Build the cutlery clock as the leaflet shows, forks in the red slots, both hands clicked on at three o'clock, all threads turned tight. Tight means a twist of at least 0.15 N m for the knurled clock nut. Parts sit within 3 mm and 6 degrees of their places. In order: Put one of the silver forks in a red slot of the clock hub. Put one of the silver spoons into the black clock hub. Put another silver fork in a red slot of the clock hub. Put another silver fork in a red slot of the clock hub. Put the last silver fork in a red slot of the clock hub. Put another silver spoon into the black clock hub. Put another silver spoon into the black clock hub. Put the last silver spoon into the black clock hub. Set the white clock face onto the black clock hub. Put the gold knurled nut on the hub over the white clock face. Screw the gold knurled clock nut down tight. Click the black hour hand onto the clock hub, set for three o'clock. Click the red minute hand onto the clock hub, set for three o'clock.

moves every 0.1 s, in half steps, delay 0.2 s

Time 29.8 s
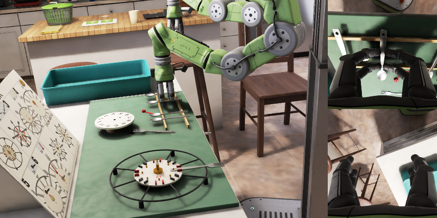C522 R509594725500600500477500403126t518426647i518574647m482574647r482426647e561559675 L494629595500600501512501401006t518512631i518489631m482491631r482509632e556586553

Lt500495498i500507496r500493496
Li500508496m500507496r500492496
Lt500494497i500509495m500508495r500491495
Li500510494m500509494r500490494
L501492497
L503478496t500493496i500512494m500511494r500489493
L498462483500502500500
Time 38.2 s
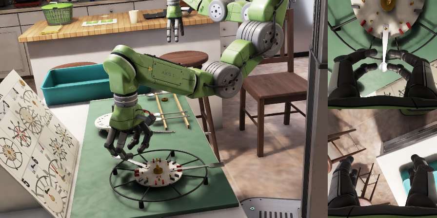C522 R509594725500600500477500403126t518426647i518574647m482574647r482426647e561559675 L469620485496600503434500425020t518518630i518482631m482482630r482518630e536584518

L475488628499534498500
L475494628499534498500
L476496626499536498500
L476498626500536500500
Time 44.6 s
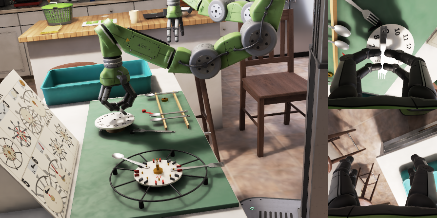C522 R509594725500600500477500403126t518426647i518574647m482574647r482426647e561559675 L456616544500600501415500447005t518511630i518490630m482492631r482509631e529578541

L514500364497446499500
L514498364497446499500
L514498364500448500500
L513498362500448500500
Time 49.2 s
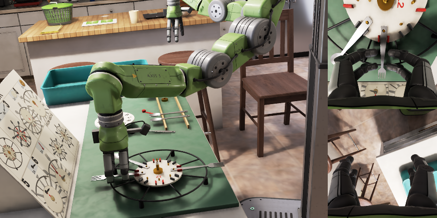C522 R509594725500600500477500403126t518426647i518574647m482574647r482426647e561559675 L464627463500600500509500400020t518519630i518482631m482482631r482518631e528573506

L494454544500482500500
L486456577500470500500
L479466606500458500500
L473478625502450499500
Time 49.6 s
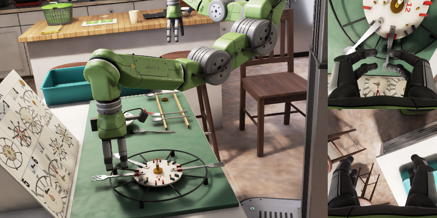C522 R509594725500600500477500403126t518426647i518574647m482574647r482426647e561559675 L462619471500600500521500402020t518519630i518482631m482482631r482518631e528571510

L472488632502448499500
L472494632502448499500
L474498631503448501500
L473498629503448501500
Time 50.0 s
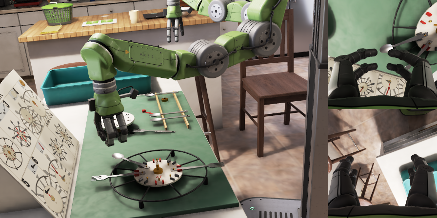C522 R509594725500600500477500403126t518426647i518574647m482574647r482426647e561559675 L456616497500600499554499416020t518519630i518482631m482482631r482518631e528570522

L474500631502448499500
L471498630500448500500
L471498630501448502500
L473498629501448502500
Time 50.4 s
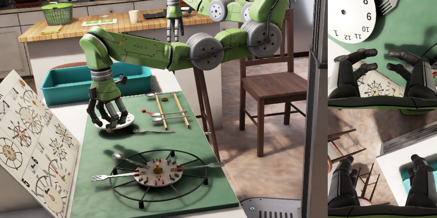C522 R509594725500600500477500403126t518426647i518574647m482574647r482426647e561559675 L450616524500600499581499441020t518519630i518482631m482482631r482518631e526567533

L473500629503446501500
L474504627503448501500
L475506624503450501500e468462555
L477512611501454502500
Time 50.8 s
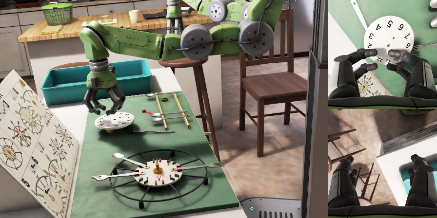C522 R509594725500600500477500403126t518426647i518574647m482574647r482426647e561559675 L444616551500600500597500474020t518519630i518482631m482482631r482518631e521561544

L480518592501462502500
L489524560501474502500
L493522531501486502500
L498516510
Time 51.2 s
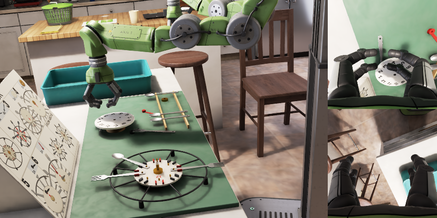C522 R509594725500600500477500403126t518426647i518574647m482574647r482426647e561559674 L440620571500600499600500501020t518519630i518482631m482482631r482518631e515556554

hold
L503500496
hold
hold
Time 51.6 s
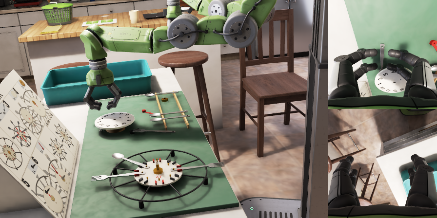C522 R509594725500600500477500403126t518426647i518574647m482574647r482426647e561559675 L439622572500600499600500504020t518519630i518482631m482482631r482518631e515556554

hold
hold
L502500495
hold
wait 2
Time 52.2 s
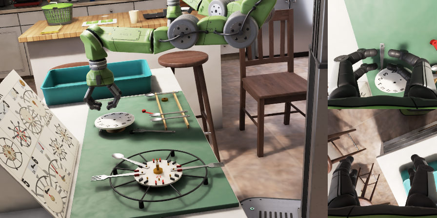C522 R509594725500600500477500403126t518426647i518574647m482574647r482426647e561559675 L439623572500600500600500503020t518519630i518482631m482482631r482518631e515557554

L503508496
L503522496502500499500e496518500
L501536497e493522499
L501544497e494518501
L501534497
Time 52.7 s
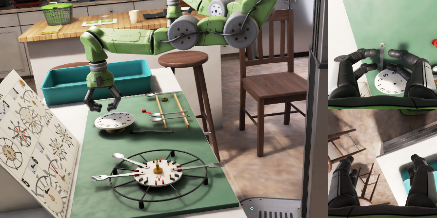C522 R509594725500600500477500403126t518426647i518574647m482574647r482426647e561559675 L439626572500600500600500503020t518519630i518482631m482482631r482518631e515560554

L504526498
hold
L504502498
hold
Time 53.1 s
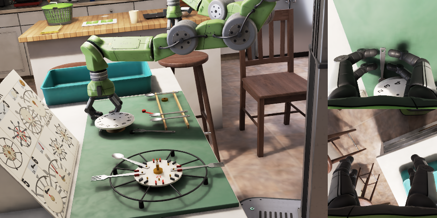C522 R509594725500600500477500403126t518426647i518574647m482574647r482426647e561559675 L439633572501600500600499503020t518519630i518482631m482482631r482518631e514561554

hold
Lt500496500i500503500m500503500r500497500
Lt500494500i500505500m500505500r500495500
Lm500505500r500495500
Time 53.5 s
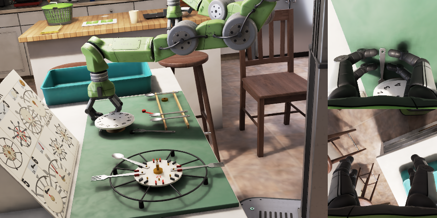C522 R509594725500600500477500403126t518426647i518574647m482574647r482426647e561559675 L439633572500600500600500503019t518518630i518482631m482482631r482518631e514561554

Lt500496500i500505500m500505500r500495500
Lt500497500i500505500m500505500r500495500
Li500505500m500505500r500495500
Lt500497500i500505500m500505500r500495500
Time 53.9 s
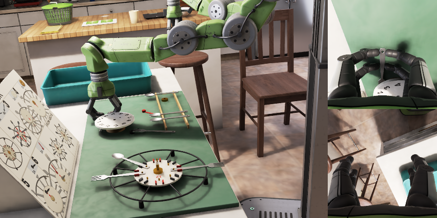C522 R509594725500600500477500403126t518426647i518574647m482574647r482426647e561559675 L439633572500600500600500503007t518512630i518488631m482488631r482511631e514561554

Lt500500499i500503498m500503498r500497498
Lt500496497i500507495m500507495r500492495
Lt500493495i500512492m500512492r500487491
Lt500492495i500512492m500513492
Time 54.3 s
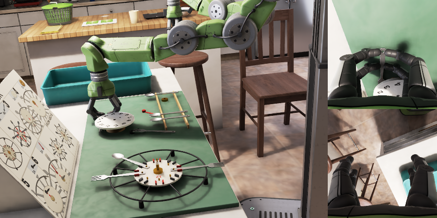C522 R509594725500600500477500403126t518426647i518574647m482574647r482426647e561559675 L439633572500600500600500503006t518512631i518489631m482489631r482511631e514561554

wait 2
L493498508
L482496518
L468498530
L461498534
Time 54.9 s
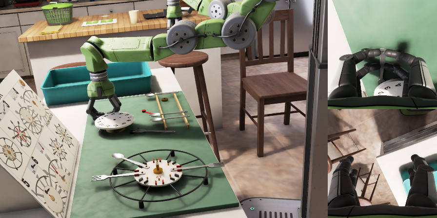C522 R509594725500600500477500403126t518426647i518574647m482574647r482426647e561559675 L438633574501600500600499503006t518512631i518489631m482489631r482511631e512559555

L467498531
L478498523
Le486488507
hold
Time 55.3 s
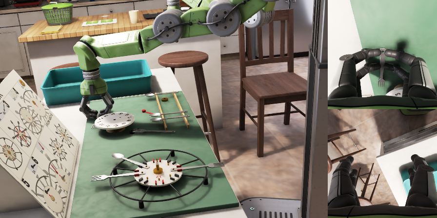C522 R509594725500600500477500403126t518426647i518574647m482574647r482426647e561559675 L430633580501600500600499503006t518512631i518489631m482489631r482511631e503550560

L504500495
hold
hold
L504498498500498500500t500494496i500509494m500510494r500490494
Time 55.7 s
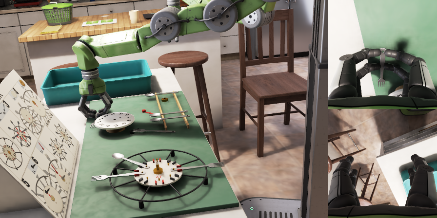C522 R509594725500600500477500403126t518426647i518574647m482574647r482426647e561559675 L430633580500600500600500503006t518512631i518489631m482489631r482511631e502550560

L505498497500496500500t500498499i500503498m500504498r500496498e504508498
L505498497t500501500i500499500m500499500r500501500e505512497
Lt500502500
Lt500503500i500498500m500498500r500503500
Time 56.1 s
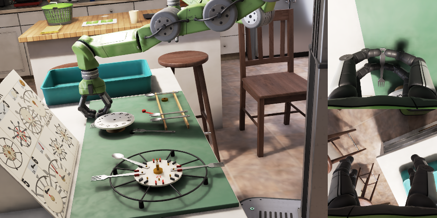C522 R509594725500600500477500403126t518426647i518574647m482574647r482426647e561559675 L430633580500600500600500505006t518512631i518489631m482489631r482511631e503552560

Lt500503500i500497500m500497500r500503500
Lt500506500i500493500m500493500r500507500
Lt500504500
L505496497
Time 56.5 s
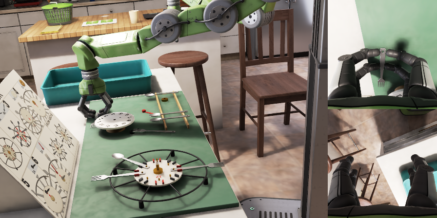C522 R509594725500600500477500403126t518426647i518574647m482574647r482426647e561559675 L430633580500600500600500505014t518516631i518486631m482486631r482514631e503552560

hold
hold
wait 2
L507482496
L507468492
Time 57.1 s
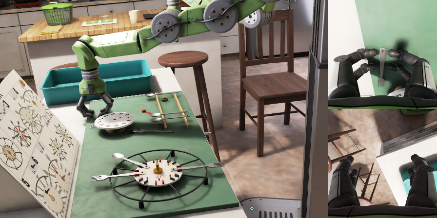C522 R509594725500600500477500403126t518426647i518574647m482574647r482426647e561559675 L430632580501600500600499505021t518518631i518482631m482482631r482519631e503552560

L507464474501502502500
L504472457500504500500
L505488454500506500500
L504498464
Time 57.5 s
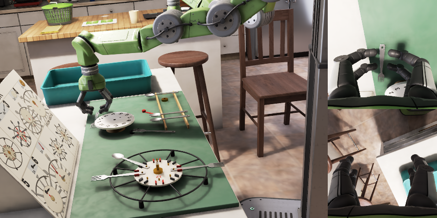C522 R509594725500600500477500403126t518426647i518574647m482574647r482426647e561559675 L430627577500600500600500504021t518518631i518482631m482482631r482519631e505554557

hold
hold
L504498498
L504498498
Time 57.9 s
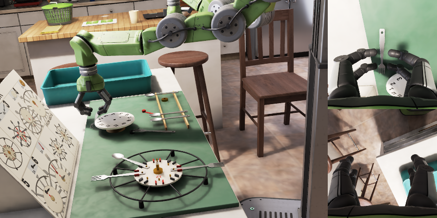C522 R509594725500600500477500403126t518426647i518574647m482574647r482426647e561559675 L430627571500600500600500502021t518518631i518482631m482482631r482519631e506555555

L504500498
L502514499
L501526497500498500500
L501530497
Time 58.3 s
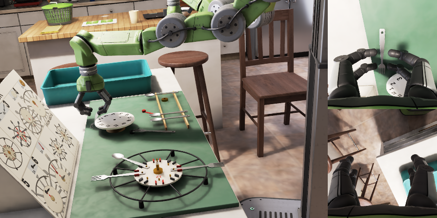C522 R509594725500600500477500403126t518426647i518574647m482574647r482426647e561559675 L430627572500600500600500502021t518518631i518482631m482482631r482519631e506555555

L504524498
L504514498
hold
Lr500499500
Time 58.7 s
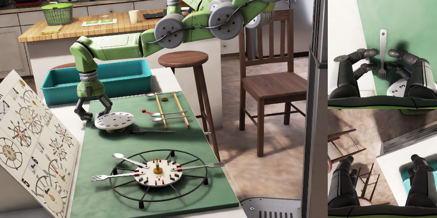C522 R509594725500600500477500403126t518426647i518574647m482574647r482426647e561559675 L430633571500600500600500503021t518518631i518482631m482482631r482519631e505556555

hold
Lt500496500i500503500m500503500r500497500
Lt500495500i500505500m500505500r500495500
Li500505500m500505500r500495500
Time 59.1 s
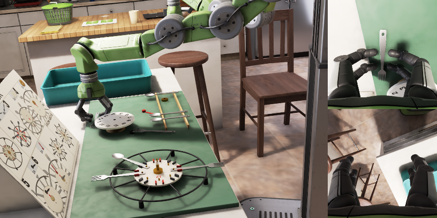C522 R509594725500600500477500403126t518426647i518574647m482574647r482426647e561559675 L430633571500600500600500503020t518518631i518482631m482482631r482518631e505556555

Lt501497500i500505500m500505500r500495500
Lt501497500i500505500m500505500r500495500
Lt500497500i500505500m500505500r500495500
Lt500497500i500505500m500505500r500495500
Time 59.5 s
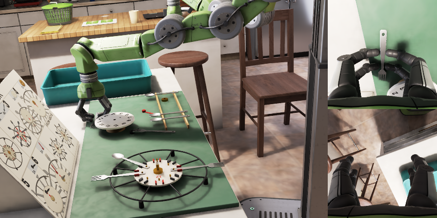C522 R509594725500600500477500403126t518426647i518574647m482574647r482426647e561559675 L430633572500600500600500503009t519513631i518488631m482488631r482513631e505556555

Lt500501500i500501500m500505500r500495500
Lm500505500r500495500
Lt500498499i500504498m500503498r500497498
Lt500496498i500507496m500505496r500494496
hold
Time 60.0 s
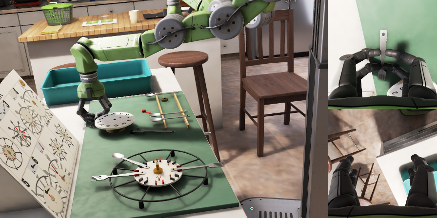C522 R509594725500600500477500403126t518426647i518574647m482574647r482426647e561559675 L430633572500600500600500503006t519512631i518490631m482492631r482509631e505556555

Lt500496498m500506496
Li500508496m500507496r500493496
Lt500495497i500509495m500508495r500492495
L504498498r500491495
L504488498t500494496i500510494m500509494r500490494
L504470498e503496501
L504442498t500493495i500512493m500511493r500489493e503490501
Re496502502 L504420495e504480498
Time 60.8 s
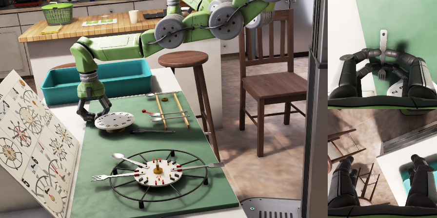C522 R509594725500600500477500403126t518426647i518574647m482574647r482426647e561559675 L430631572500600500600500503005t519511631i518490631m482492631r482509631e505556555

L510416485t500492495i500513492m500512492r500487492
L517428468
L532450436
L543466405499498498500
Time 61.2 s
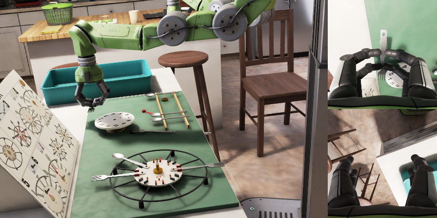C522 R509594725500600500477500403126t518426647i518574647m482574647r482426647e561559675 L432615569499600500600501503005t519511630i518490631m482492631r482509631e508553553

L554484383
L557494377
L558500374501498497500
L556500375
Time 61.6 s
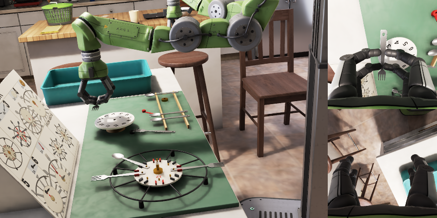C522 R509594725500600500477500403126t518426647i518574647m482574647r482426647e561559675 L441611548499600500600501504005t519511631i518490631m482492631r482509631e518559543

L558502374499498498500
L559502376
L557502377499498498500e535522455
L557500377
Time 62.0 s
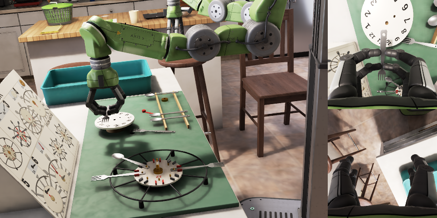C522 R509594725500600500477500403126t518426647i518574647m482574647r482426647e561559675 L453611523499600500600501505005t519511631i518490631m482492631r482509631e528563533

L557500377499498498500
L556498378
L557502377500498500500
L557500377
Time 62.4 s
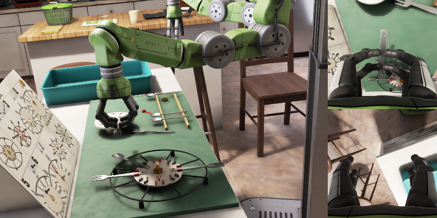C522 R509594725500600500477500403126t518426647i518574647m482574647r482426647e561559675 L464611498500600501600500506005t519511631i518490631m482492631r482509631e535566523

L558500379497498499500
L557498380497498499500
L557498380e509502448
L555500381500498500500
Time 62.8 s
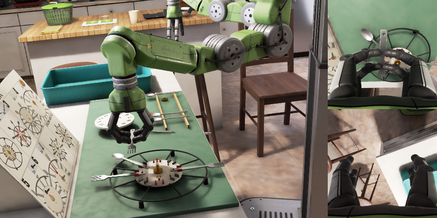C522 R509594725500600500477500403126t518426647i518574647m482574647r482426647e561559675 L475611473500600501600500507005t519511631i518490631m482492631r482509631e539566513

L554508383
L551516392497498499500
L541536415
L528552442
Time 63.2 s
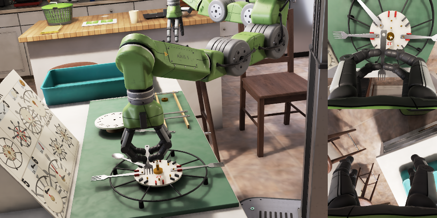C522 R509594725500600500477500403126t518426647i518574647m482574647r482426647e561559675 L486613449500600501600500508005t519511631i518490631m482491631r482509631e540566502

L514554475
L505544493
L501528502
L501516502
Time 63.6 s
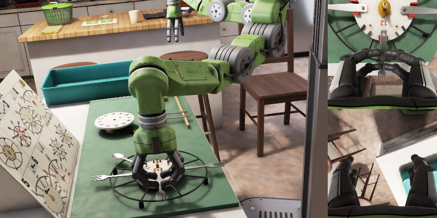C522 R509594725500600500477500403126t518426647i518574647m482574647r482426647e560559675 L490623441500600501600500508005t519511631i518490631m482491631r482509631e541570498

Lt500491494m500512493
L501500502
hold
hold
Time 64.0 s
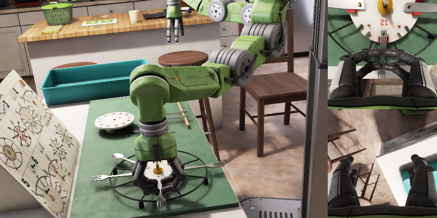C522 R509594725500600500477500403126t518426647i518574647m482574647r482426647e561559675 L490625441500600500600500508005t519511630i518490631m482491631r482509631e541571498

hold
hold
L501498502
L500498504
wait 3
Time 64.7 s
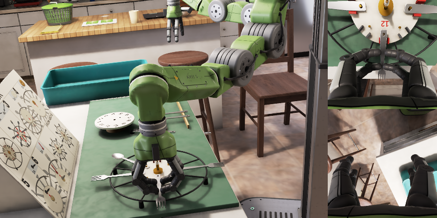C522 R509594725500600500477500403126t518426647i518574647m482574647r482426647e561559675 L489625442500600500600500508005t519511630i518490631m482491631r482509631e541572499

L503500501
L504500500501498502500
L505502502
hold
L503502501
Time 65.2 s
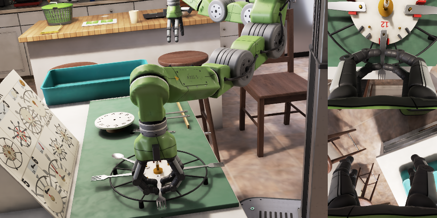C522 R509594725500600500477500403126t518426647i518574647m482574647r482426647e561559675 L490626442500600500600500509005t519511630i518490631m482491631r482509631e542572499

L502502499
L502504499
L501504502
L501506502
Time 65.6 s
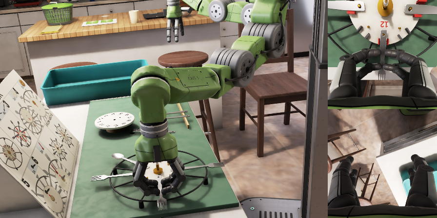C522 R509594725500600500477500403126t518426647i518574647m482574647r482426647e561559675 L490626442500600500600500509005t519511630i518490631m482491631r482509631e542572499

L503504501
L503504501
hold
hold
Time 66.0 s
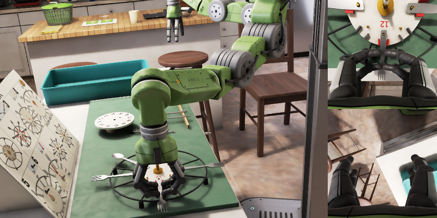C522 R509594725500600500477500403126t518426647i518574647m482574647r482426647e560559675 L490628442500600500600500509005t519511630i518490631m482491631r482509631e542573499

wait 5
L503500501500498500500t500495496i500509495m500507496r500492496
Lt500499499i500502499m500501499r500499499
Lt500501500i500499500m500499500r500501500
Lt500502500i500498500m500498500r500502500
Lt500503500i500497500m500497500r500503500
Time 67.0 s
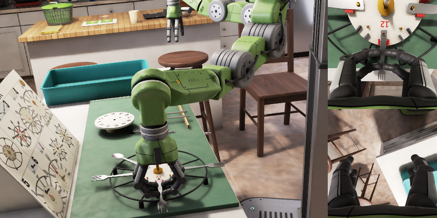C522 R509594725500600500477500403126t518426647i518574647m482574647r482426647e560559675 L490628442500600500599500510006t519512630i518490631m482491631r482509631e542573499

Lt500503500i500496500m500497500r500503500
Lt500506500i500493500m500492500r500508500
Lt500504500
L500496500i500496500
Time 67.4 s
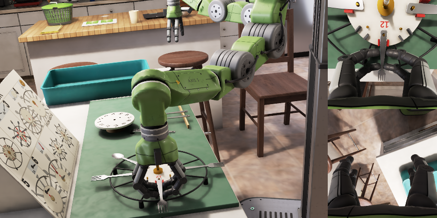C522 R509594725500600500477500403126t518426647i518574647m482574647r482426647e561559675 L490628442500600500599500510014t519516630i518485631m482487631r482513631e542573499

hold
hold
L503498501
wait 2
Re498498501 L502484499r500499500e496500497
L502470504e498494501
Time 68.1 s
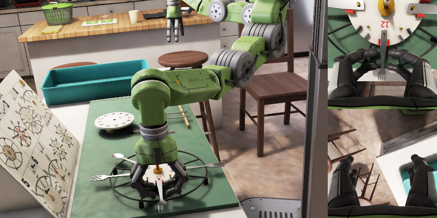C522 R509594725500600500477500403126t518426647i518574647m482574647r482426647e561559675 L490628442500600500599500510021t519518630i518482631m482482631r482518631e542573499

L500454518500510500500e498490510
L499446541500522500500
L497452576497542499500
L493466607497558499500
